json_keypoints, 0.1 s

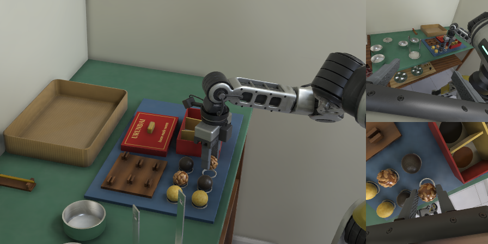R 92 -507 55, 0 0 -100, -95 -31 0, 38. L 271 91 385, 6 -91 -41, -100 -3 -8, 110. Base. Camera 941 270 878, -59 -61 -53, -74 67 5
{"right": {"points": [92.0, -507.8, 174.5, 119.3, -498.5, 54.5, 64.7, -516.5, 54.5]}, "left": {"points": [264.1, 200.6, 434.1, 206.6, 89.5, 379.7, 336.1, 93.3, 390.3]}, "base": [0.0, 0.0, 0.000]}

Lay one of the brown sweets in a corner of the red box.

{"right": {"points": [89.4, -510.4, 201.5, 116.2, -502.1, 81.6, 63.0, -517.9, 81.4]}, "base": [-0.1, 0.1, 0.000]}
